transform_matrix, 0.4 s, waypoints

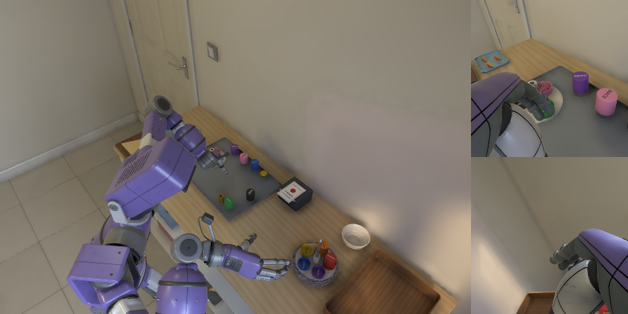R 469 -122 516, 60 63 -49, 74 -67 4, 96, tips 15 -12 123, 21 106 124, 4 106 125, -13 107 122. L 245 564 121, 37 20 -91, 43 -90 -2, 72, tips 15 -3 125, 24 -90 125, 6 -90 125, -10 -40 66. Base. Camera 444 -614 1324, -8 72 -69, 100 9 -2
right matrix: 0.304 0.739 0.601 0.469 0.382 -0.672 0.634 -0.122 0.873 0.037 -0.487 0.516; gripper: 0.096; thumb: 0.015 -0.012 0.123; index: 0.021 0.106 0.124; middle: 0.004 0.106 0.125; ring: -0.013 0.107 0.122
left matrix: 0.821 0.431 0.374 0.245 0.383 -0.902 0.198 0.564 0.423 -0.019 -0.906 0.121; gripper: 0.072; thumb: 0.015 -0.003 0.125; index: 0.024 -0.090 0.125; middle: 0.006 -0.090 0.125; ring: -0.010 -0.040 0.066
base: 0.000 0.000 0.000

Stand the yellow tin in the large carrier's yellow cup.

right matrix: 0.304 0.739 0.602 0.469 0.382 -0.673 0.633 -0.122 0.873 0.037 -0.487 0.517
left matrix: 0.567 0.780 0.264 0.125 0.700 -0.625 0.345 0.605 0.434 -0.011 -0.901 0.107; thumb: 0.014 -0.003 0.125; index: 0.024 -0.091 0.125
